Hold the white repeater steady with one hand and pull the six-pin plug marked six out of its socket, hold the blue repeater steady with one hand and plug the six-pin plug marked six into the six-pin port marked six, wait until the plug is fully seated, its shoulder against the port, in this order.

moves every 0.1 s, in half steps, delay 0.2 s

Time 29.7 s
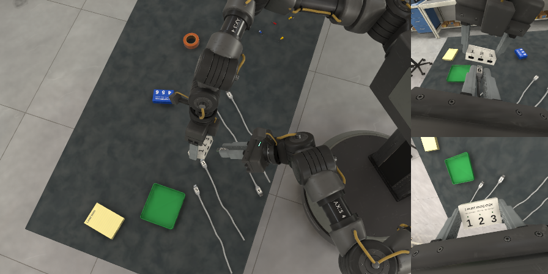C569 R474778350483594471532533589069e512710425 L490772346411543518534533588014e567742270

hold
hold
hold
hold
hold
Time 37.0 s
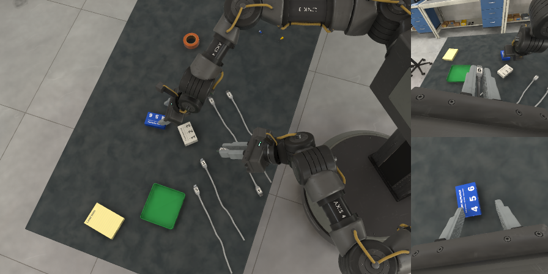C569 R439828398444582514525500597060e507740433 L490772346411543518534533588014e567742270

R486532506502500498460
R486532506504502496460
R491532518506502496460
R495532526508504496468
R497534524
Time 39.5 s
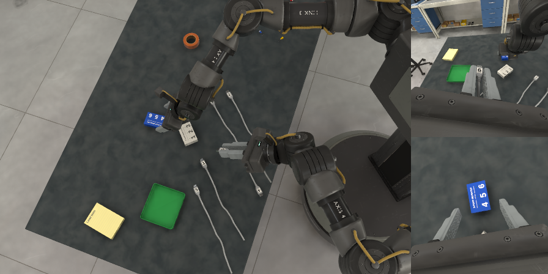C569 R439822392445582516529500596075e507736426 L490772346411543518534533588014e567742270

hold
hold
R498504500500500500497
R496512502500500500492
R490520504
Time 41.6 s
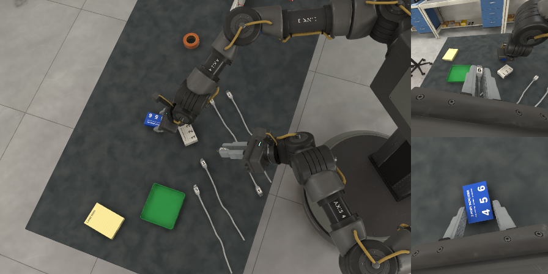C569 R434832393445582516529500596045e507744423 L490772346411543518534533588014e567742270

R502500500500500500490
R500500500500500500490
R500500500
hold
hold
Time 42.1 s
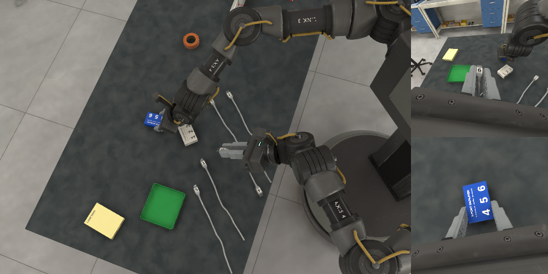C569 R435832393445582517529500596045e507744422 L490772346411543518534533588014e567742270

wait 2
R500486500
R502470500
R508446498498506498500
R516430498498514498500
R526422493496524496500
R536424491496532494500
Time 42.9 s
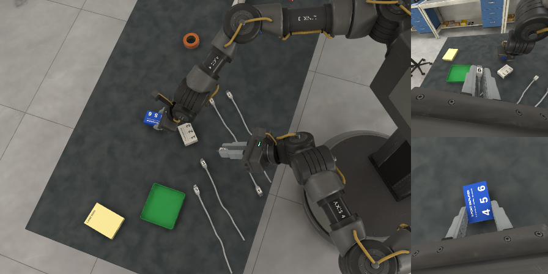C569 R435826393446582517531500595045e506738424 L490772346411543518534533588014e567742270

R542430489494538492500e503458466
R546436491494540490500e505452458
R548440491494542490500e509446454
R550442491494542490500e511442452
R550444489494542490500e515442454
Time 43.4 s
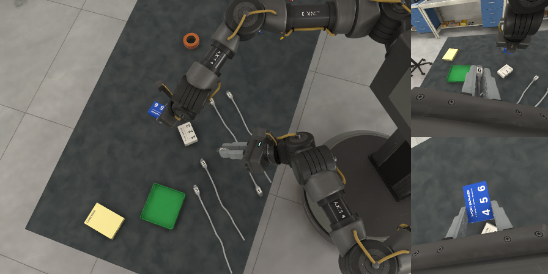C569 R445808391458586528559503581045e508727417 L490772346411543518534533588014e567742270

R550446489494542490500e517442453
R550448489494544490500e519448455
R550452489494544492500e519452457
R550454489494544492500e521452459
R548456487494542492500e523452463
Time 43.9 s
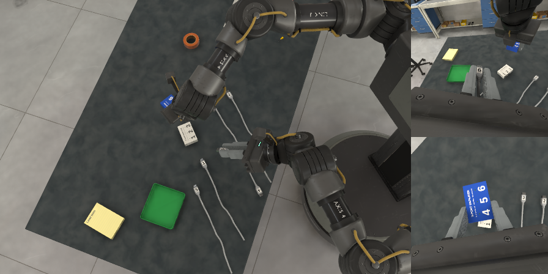C569 R456796389474590534581501559045e511714407 L490772346411543518534533588014e567742270

R548458487494542490500e523458463
R548462487494542490500e521464469
R550464487494542490500e521466473
R550466487494542490500e519468479 L502500502500502500500
R550468487494542492500e516472486 L510498506500504500500
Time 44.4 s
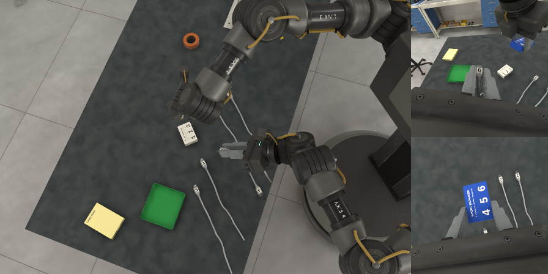C569 R468786385494593535597497524045e517704400 L490772346411543518534533588014e567742270

R548470485494542492500e516474490 L520494513500508500500
R548474485494540492500e514476496 L537490527500516500500
R548476485494540490500e512478502 L553484540500524500500
R548478485494542490500e512476508 L570480552500532500500
R548482485494542490500e512474516 L580476560500536500500
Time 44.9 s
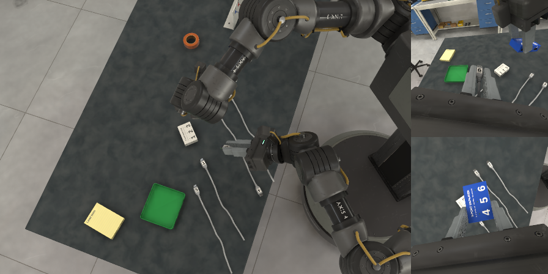C569 R479779382510595530599492493045e520698398 L495771349413543524540533585014e568742268

R548484483492542492500e509472524 L584478562500538500500
R548484485492542492500e507472532 L580480560500536500500
R548486485492542492500e503476542 L564490554500530500500
R546490485494540490500e499486546 L541500549500524500500
R542492483494538492500e493496550 L515516540500514500500
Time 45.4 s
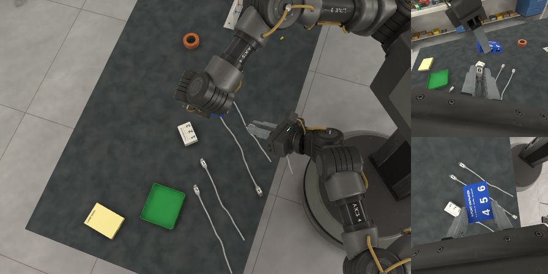C569 R490775378525595518590484460045e522691404 L514766363423543548562533571014e569740266

R538496485494534492500 L495528532500508500500
R530496489494526494500 L483534525
R520498493496518496500 L481530521
R510498496498510498500 L484524512
R504498498500504498500 L490514508
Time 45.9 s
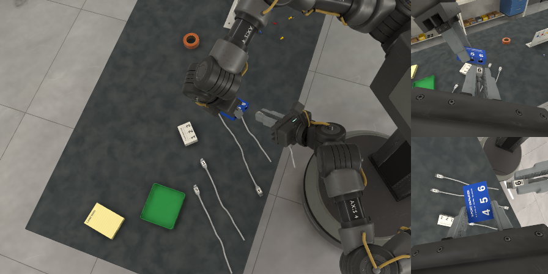C569 R499774375533594505575477438045e520692416 L515771371428543555569533565014e568747269

hold
R500500498 L500502502
hold
hold
hold
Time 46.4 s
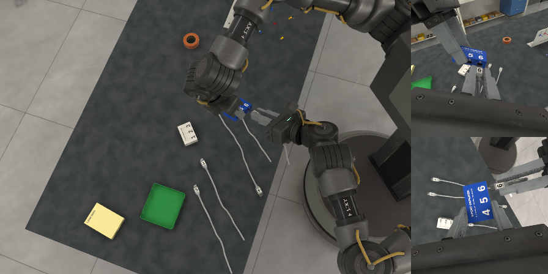C569 R500774374535594504573476436045e520692416 L513774373428543555569533565014e567749270

L500500500
L498500500500502500500
hold
L498498500
L498498500500500498500
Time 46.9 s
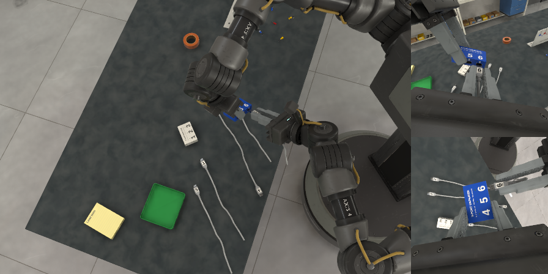C569 R500774374535594504573476436045e520692416 L513774373428543555569533564014e567749270

hold
hold
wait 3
L498500502
L496500502500498502500
L496500504
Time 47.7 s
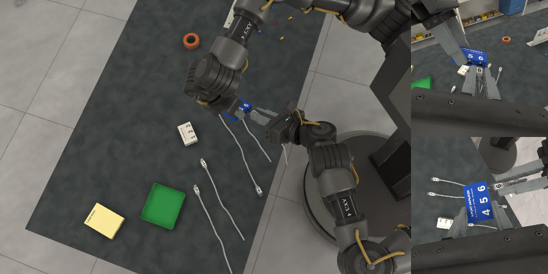C569 R500774374535594504573476436045e520692416 L512774373429543555570533564014e567748271

L496500504
L494502506
L492502508502498502500
L490504510
L488504510502498504500
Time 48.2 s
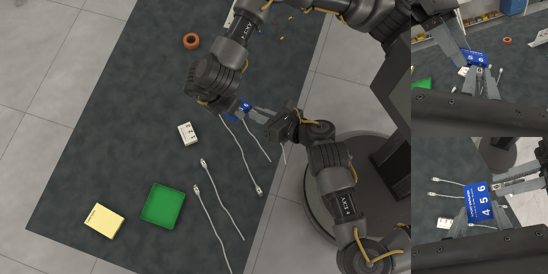C569 R499774374534594504573476436045e520692416 L511774374428543555569533565014e567749272

L488504510502498504500
L486504512
L484504514502496504500
L484506514
L484506514504496504500
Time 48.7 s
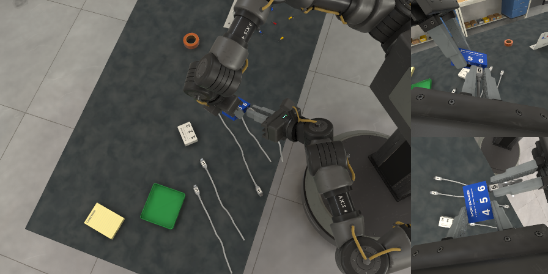C569 R499774375533594506574478437045e520692415 L510775376426540554567534566014e566751274

L484504514
L484504512
hold
hold
L488502508
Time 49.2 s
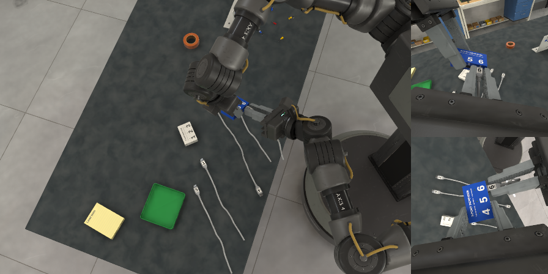C569 R498774376531595507575480437045e521692415 L508776377424538553564534568014e566753275

L494498502500502498500
L500496496498506496500
L506494492496508494500
L510494488496508494500
L508494492498504494500
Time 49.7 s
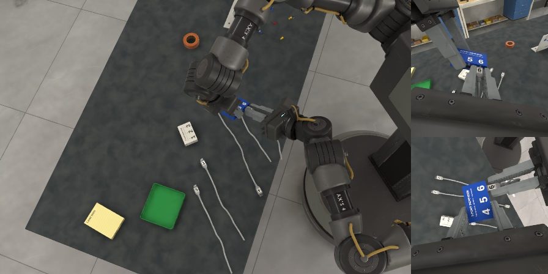C569 R499774375533594506574478436045e520692415 L509775376426540554567534567014e567751273

L506498494
L502498498
L500500500500500502500
R500500502
L500498500
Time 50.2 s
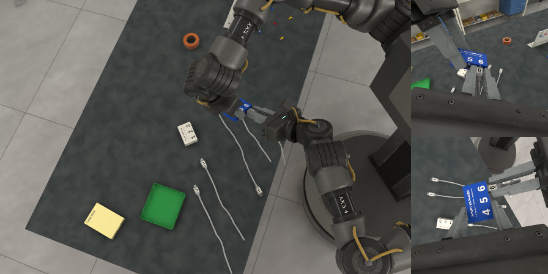C569 R500774374535594504572475436045e520692416 L510775375429543555569533564014e567750272

L500498500
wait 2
L500500500500500500515
L502498500500500500509
L504498498
L510494494500500500512
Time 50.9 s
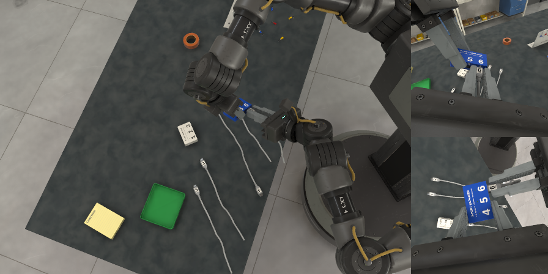C569 R500774374535594504573476436045e520692416 L510774375428543555569533564021e567750272

L518490485
L529482477500500500509
L545476469
L561470460500500500509
L573464454
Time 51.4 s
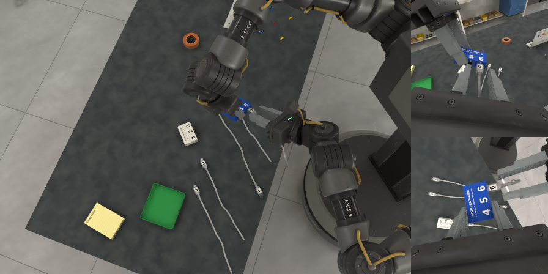C569 R500774374535594504573476436045e520692416 L517771370428543555569533564039e568747268

L583460452500500500506
L579464456
L571470460500500500503
L553478470
L535484479
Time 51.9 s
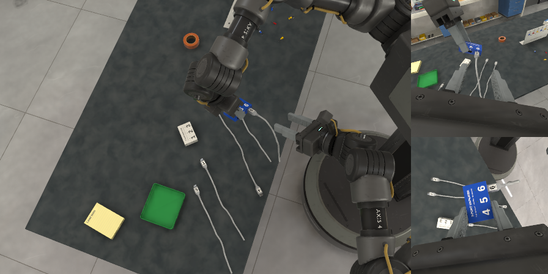C569 R500774374535594504573476436045e520692416 L534763360428542555569533565051e572733259

L518492489
hold
hold
hold
hold
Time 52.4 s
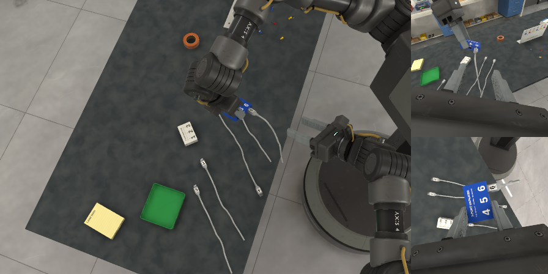C569 R500774374535594504573476436045e520692416 L538761357428542555569533565051e574727258

R498498506500496502500
R496500512502490502500
R491500522504480504500
R485500530504472506500
R479500541506466508500
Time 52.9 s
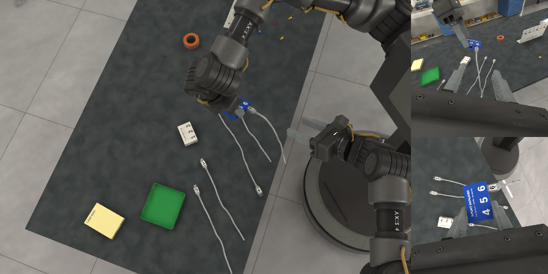C569 R499774376533594507577478440045e521691415 L538761358428542555569533564051e574727258

R479500545506462508500
R477500547508460508500
R477500547508458508500
R475500545508458508500
R477500545506458508500
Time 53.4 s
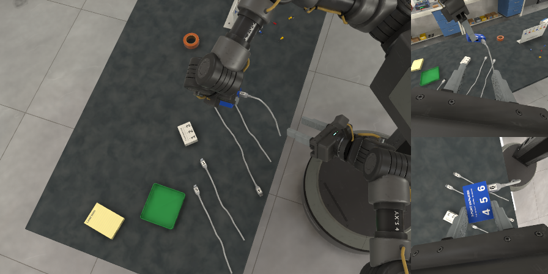C569 R493774387523595521593485466045e523687413 L538761358428542555569533564051e574727258

R475500545506460508500
R475498545506460510500
R475500545506460510500
R475500545506460508500
R475500545508460508500
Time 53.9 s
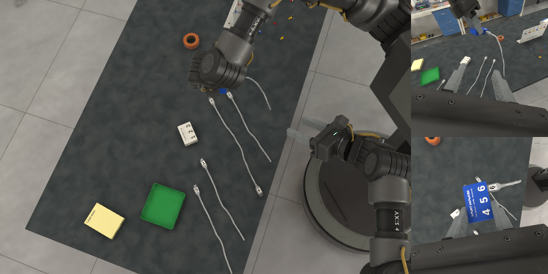C569 R488774398507595531600493499045e526684416 L538761358428542555569533564051e574727258

R475502543508460508500
R475502543508460508500
R475502543506460508500
R475500543506460508500
R475500541506460510500
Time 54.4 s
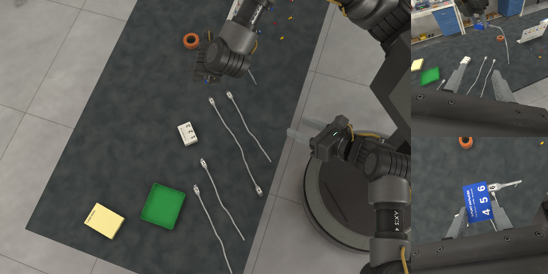C569 R481775409488593536593499535045e526683425 L538761357428542555569533565051e574727258

R475502541506460510500
R475502541506460508500
R475502541508460508500
R475502539508460508500
R477502539506460510500
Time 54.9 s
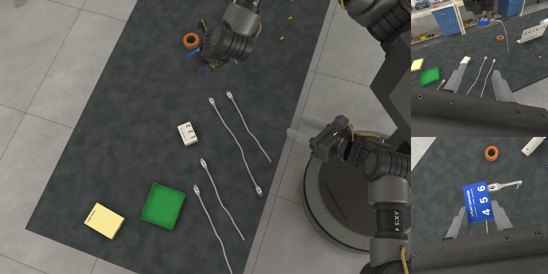C569 R475776419470589534576501565045e527685438 L538761358428542555569533564051e574727258

R475504537506460508500e504526576
R471510527506462508500e498538568
R464522511506464508500e487548550
R454538485506468508500e473560523
R445552462504474506500e458570497
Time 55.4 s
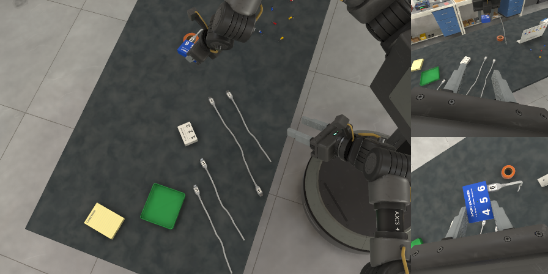C569 R468778425456586527554502584045e527692453 L538761358428542555569533564051e574727258

R438566444504478504500e451572469
R436572434502480504500e451572455
R436580430502482506500e452576447
R438580432500486506500e457584449
R440586436500488504500e461590449
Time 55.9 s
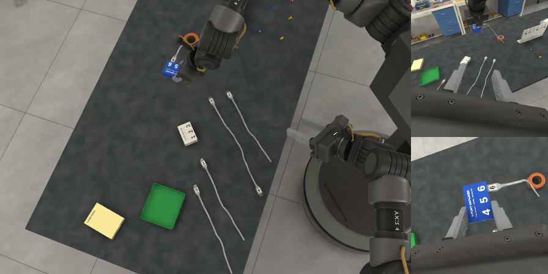C569 R452795412448583520536500593045e516709447 L538761357428542555569533565051e574727258

R442588438500490502500e466590445
R444592442500492502500
R450594445500494502500
R457588451
R465578459500498502500
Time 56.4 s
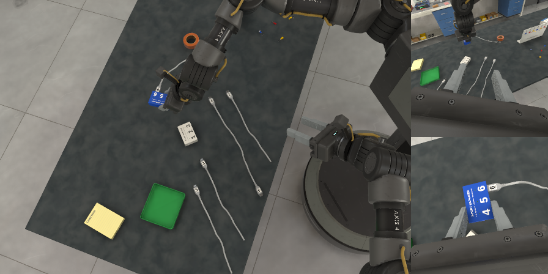C569 R440815400446582517530500595045e508729432 L538761358428542555569533565051e574727258

R475560471
R487548482
R496534490
R500526496
R500518498e500520504 Le500500500
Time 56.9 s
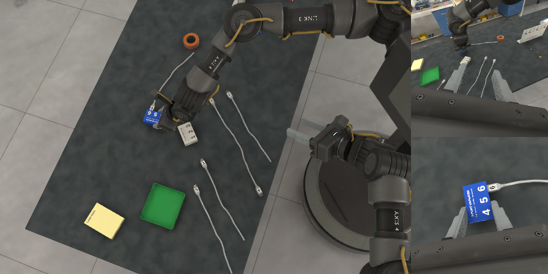C569 R434829393445582517529500596045e506741422 L538761357428542555569533565051e574727258

R500512500500498500523e500516506
R500506500e500510506
hold
hold
hold
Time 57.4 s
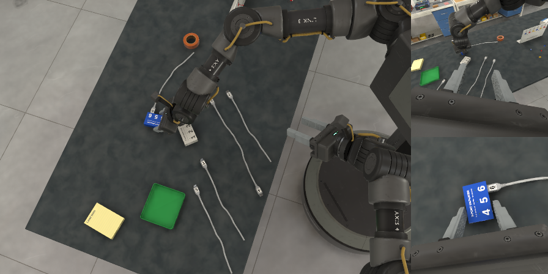C569 R434832393445582516528500596066e507744422 L538761358428542555569533565051e574727258

hold
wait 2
R504492500
R508482498500500500505
R516462496
R524444495500502502507
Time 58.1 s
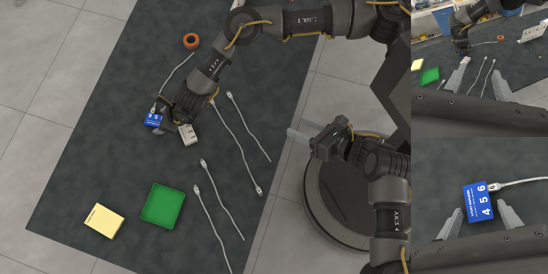C569 R435830393445582516528500596068e507743423 L538761357428542555569533565051e574727258

R534430495
R544420495500500500500
R556414498
R564412502
R562418504e513434526
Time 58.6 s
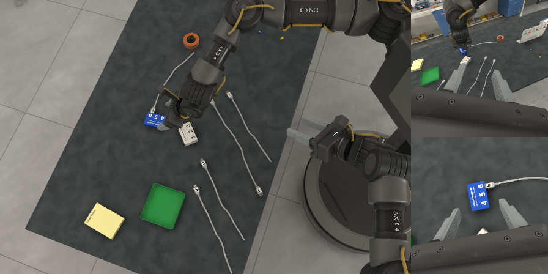C569 R444814392444582516528500596075e507731430 L538761357428542555569533564051e574727258

R556426502e514428512
R544446503e514438506
R530464501e510460504
R514484502e504486502
hold
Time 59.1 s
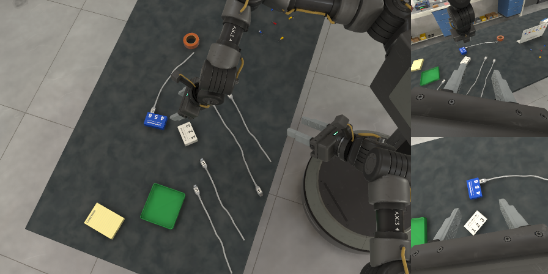C569 R456798393444581516528500596075e510717434 L538761357428542555569533565051e574727258

hold
R502500500
hold
hold
hold
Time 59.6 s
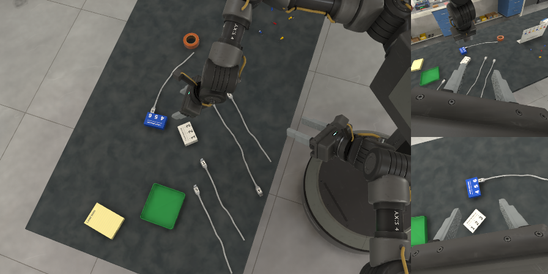C569 R456798393445582516529500596075e510717434 L538761357428542555569533564051e574727258

hold
hold
hold
hold
hold
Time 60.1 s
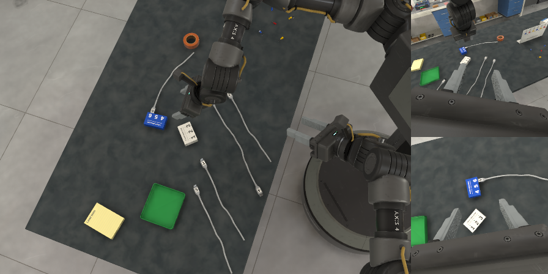C569 R456798393445582516529500596075e510717434 L538761357428542555569533565051e574727258

hold
hold
hold
hold
hold
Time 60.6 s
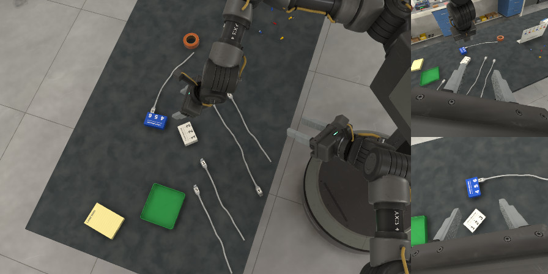C569 R456798393445582516529500596075e510717434 L538761357428542555569533565051e574727258

done
